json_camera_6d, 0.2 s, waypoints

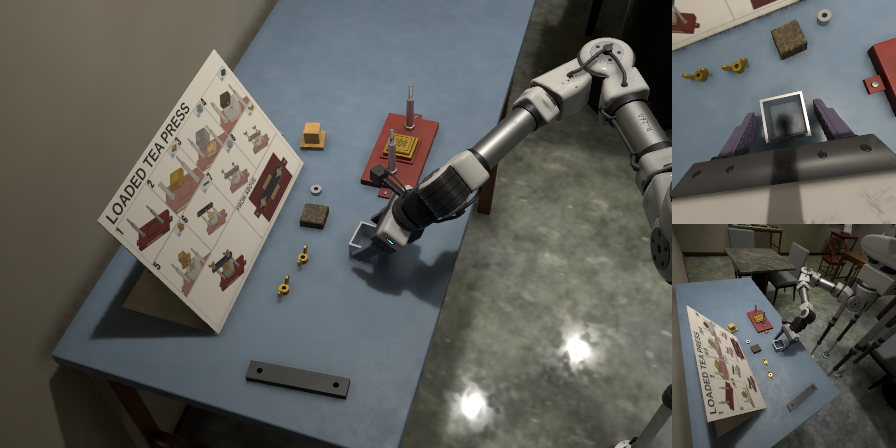R 61 23 1369, -49 33 80, 41 -73 55, 79. Base. Camera 1127, -6 -62 -78
{"arm": {"position": [0.061, 0.023, 1.369], "rotation": [-0.767, -0.601, -0.226, 0.410, -0.728, 0.549], "gripper": 0.079}, "base": [0.000, 0.000, 0.000]}

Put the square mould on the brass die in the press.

{"arm": {"position": [0.061, 0.025, 1.371], "rotation": [-0.766, -0.602, -0.226, 0.410, -0.728, 0.550], "gripper": 0.039}, "base": [0.000, 0.000, 0.000]}
